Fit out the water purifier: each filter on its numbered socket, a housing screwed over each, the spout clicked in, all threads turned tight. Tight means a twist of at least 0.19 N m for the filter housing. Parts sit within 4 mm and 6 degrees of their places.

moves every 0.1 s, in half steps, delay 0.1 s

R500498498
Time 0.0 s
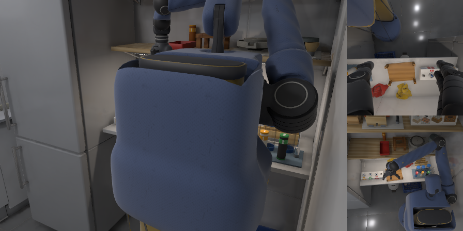C520 R486570570499600499415500553152t500408677i515590678m485590678e592463543

B499501500
B496505498
B492510497
B488514495
B484518494
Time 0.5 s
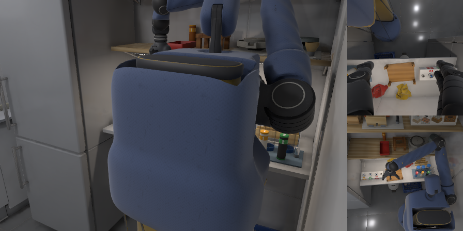C520 R482570570499600499416499554152t500408677i515590678m485590678e588463541

B480523492
B477528491
B474532490
R496500501 B470536488
B467539487
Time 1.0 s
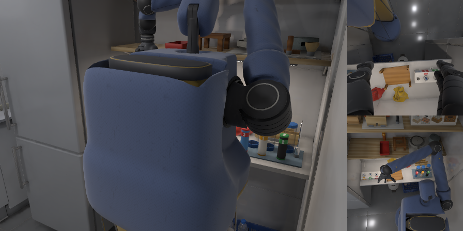C520 R465570569499600499418499557152t500408677i515590678m485590678e570463536

B465542486
B463545485
B460548484
B457551483
B456553483
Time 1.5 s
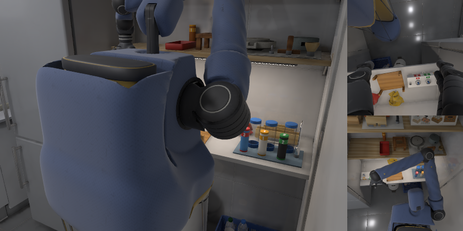C520 R439570568499600499422499562152t500408677i515590678m485590678e542463529

B456554482
B455554482
B454555482
B454556482
B453557481
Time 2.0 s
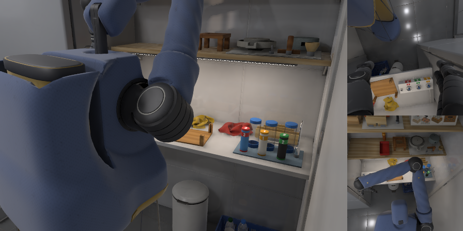C520 R408570569499600500426500567152t500408677i515590678m485590678e508463524

B454556481
B455554482
B456553483
B458550484
B460549484
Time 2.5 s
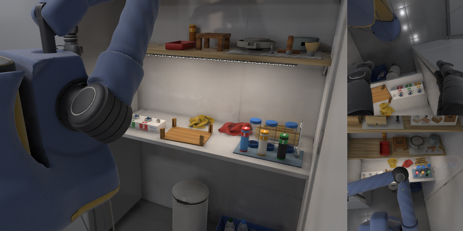C520 R378570573499600500431500572152t500408677i515590678m485590678e475463520

B462547484
B465543486
B467539487
B469536488
B472533489
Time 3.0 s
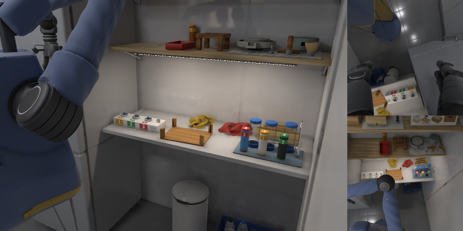C520 R354570577499600499435500576152t500408677i515590678m485590678e448463519

B476529490
B480524492
B484519494
B487515495
B491511496
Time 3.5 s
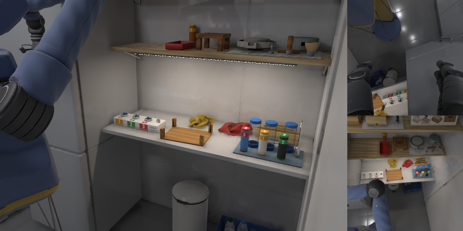C520 R342570580499600500437500578152t500408677i515590678m485590678e434463519

B495506498
hold
hold
hold
hold
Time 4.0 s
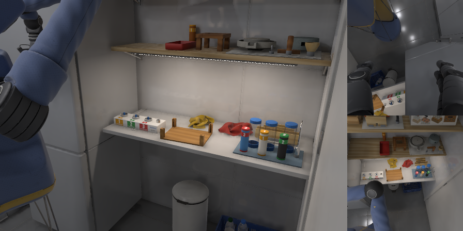C520 R340570580499600500437500578152t500408677i515590678m485590678e432463519

hold
hold
hold
hold
R529504488t500507500i500493500m500493500
R564508478t500512500i500488500m500488500
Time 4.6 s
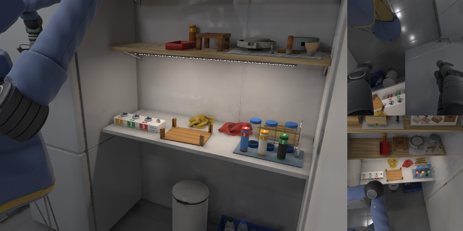C520 R341570580499600500437500578152t500408677i515590678m485590678e434463519

R591512472502500500500t500511500i500489500m500489500
R599514469502498498500t500509499i500490499m500490499e583504457
R601514467502498498500t500507499i500489499m500489499e578500450
R603514469501498496500t500506500i500489500m500489500
R603514471503498496500t500506500i500488500m500488500
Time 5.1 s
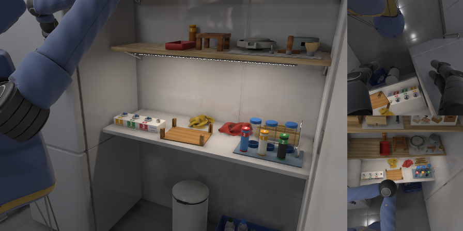C520 R367574572500600502436499577123t500425676i515571678m485571678e457464506

R601514473503498496500t500507500i500487500m500487500
R602512475503498494500t500508500i500488500m500488500e565502439
R604514475505498493500t500508500i500488500m500488500e560502436
R602512475505496493500t500509500i500488500m500488500e560506436
R604512477505496493500t500509500i500488500m500488500e560510434
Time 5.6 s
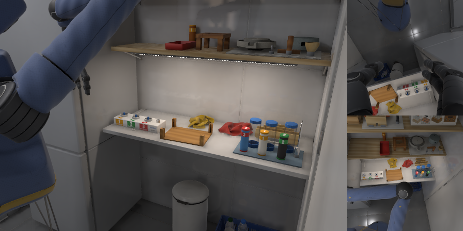C520 R396579565504600506435498576095t500436677i515553678m485553678e477466489

R602512479507498493500t500510500i500488500m500488500e556512434
R600512479507496491500t500510500i500495500m500495500e554514433
R602514479507496491500t500510500i500495500m500495500e552516433
R600512481507496491500t500511500i500496500m500496500e552518431
R600510481507496491500t500511500e545514426
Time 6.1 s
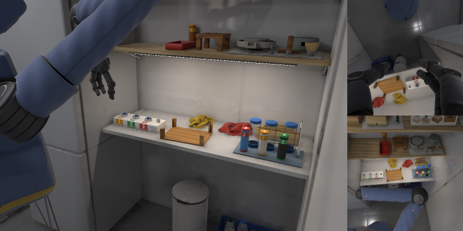C520 R426583559509599513432497573068t500450677i515541678m485541678e492470469

R602512481507496491500t500509499i500491499m500491499e525492414
R600512481509496491500t500502500i500499500m500499500e522492417
R600510481509496491500t500508499i500495499m500495499e534514423
R605512483509496491500t500501500i500503500m500503500e545530424
R607514484509496491500e545536424
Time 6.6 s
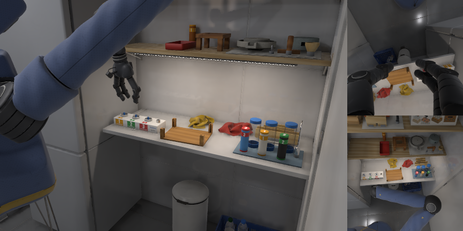C520 R456587554515597521428496569050t500462676i515535678m485535678e501473447

R603512485509494491500e541538426
R603512485509494491500e539542426
R601512487509496491500e535544429
R601514487509496491500e533548429
R603514487511496489500e533552427
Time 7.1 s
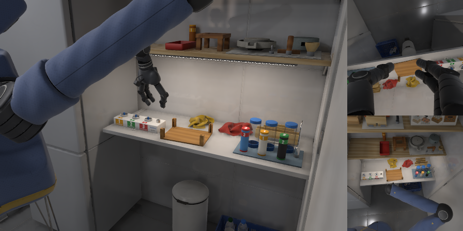C520 R486591550521593529425496565054t500461676i515537678m485537678e511484427

R603512489511496489500e539566426
R603512489511496491500
R605516488509496491500
R603514489509494491500
R602514491511494491500e516554435
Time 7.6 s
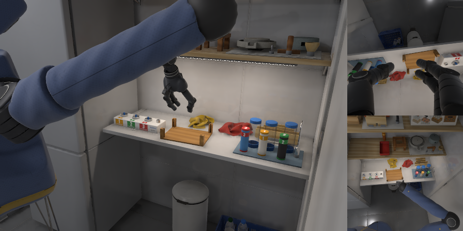C520 R516596546526589538421497561054t500461676i515537678m485537678e519500408

R602514491511496491500
R604514493511496491500
R606516492509496491500
R604516493509496491500e509548459
R604516495511496491500e507546463
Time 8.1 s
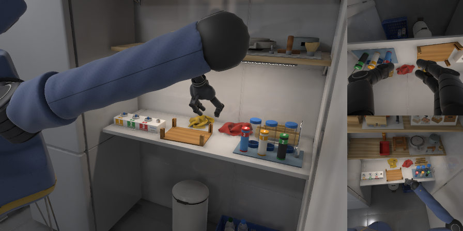C520 R546601543530583547418498557054t500461676i515537678m485537678e522513395

R604516495509496491500e508546469
R604518497509496493500e507542477
R603518499509496493500e508540485
R603520499507498493500e509538493
R603522499507498493500e510534503
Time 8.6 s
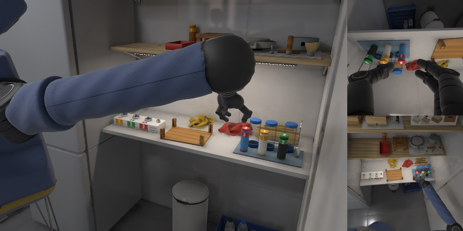C520 R579608541534577554416499554054t500461676i515537678m485537678e524522390

R603524501e511532511
R599522501505498495500e512530519
R577518502
R553512503
R525500505
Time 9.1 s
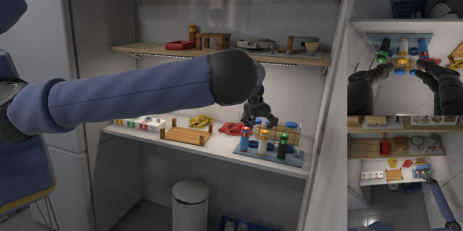C520 R602615541535575557415500552054t500461676i515537678m485537678e526528394

hold
hold
R496496501
hold
hold
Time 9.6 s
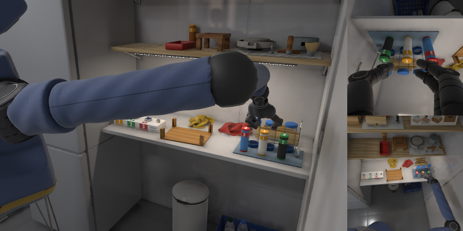C520 R604615541535574557415500553054t500461676i515537678m485537678e526528394

R496494502
R494492503
R494494503
hold
hold
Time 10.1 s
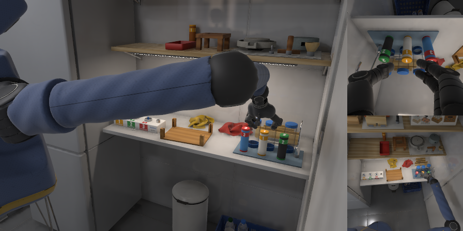C520 R603615541535574557415500553054t500461676i515537678m485537678e526528395

hold
R502514514
R506534528
R511544537
R513544537e512522547
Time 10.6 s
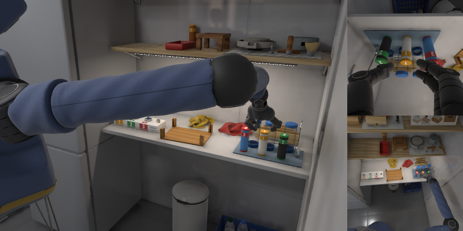C520 R605622546535575557415500552054t500461676i515537678m485537678e528531401

R514538532502498500500e509518541
R514534528502496500500e509520539
R511524521500496498500e508522531
R506518515t500503500i500497500m500497500e507522525
R501508510t500511500i500489500m500489500e504514516
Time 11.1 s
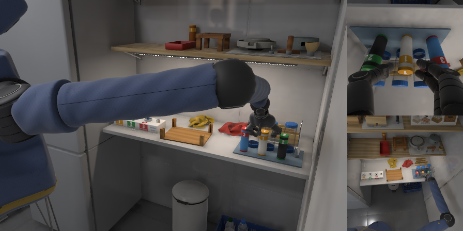C520 R609631553534574558414500550053t500461676i515537678m485537678e530535410

Rt500511500
R498496498500502500500t500507500i500494500m500494500
Rt500509498i500493499m500493499
R498496500500502500500t500523491i500482494m500483494
Rt500535483i500471489m500473489
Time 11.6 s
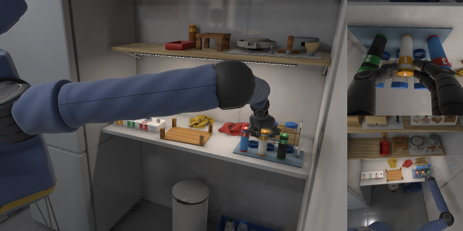C520 R609632554534574557414500551032t500472676i515528678m485526677e530535410

R496496501500502500500t500536482i500469488m500472489
Rt500537482i500468488m500471489
R498496500500502500500
R498492500t500536483
R498476500
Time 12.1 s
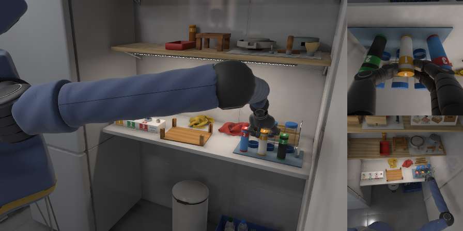C520 R609632554535575557415499552030t500474675i515528677m485526677e530535411

R498456500
R496428501
R496408501e492464497
R496414499e492464501
R496432501e494474503
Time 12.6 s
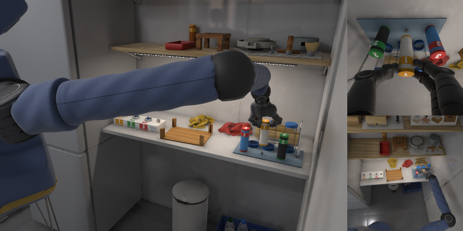C520 R609614554535574557415500553030t500474675i515528678m485526677e528527409

R496462502
hold
hold
hold
hold
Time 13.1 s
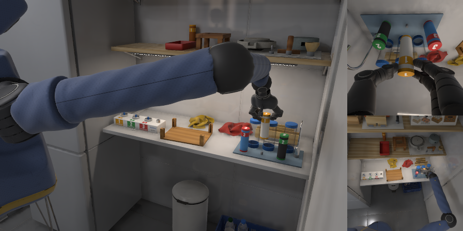C520 R609610554535575557415499553030t500474675i515528678m485526677e528525409

hold
R496494499
hold
R498494498
hold
hold
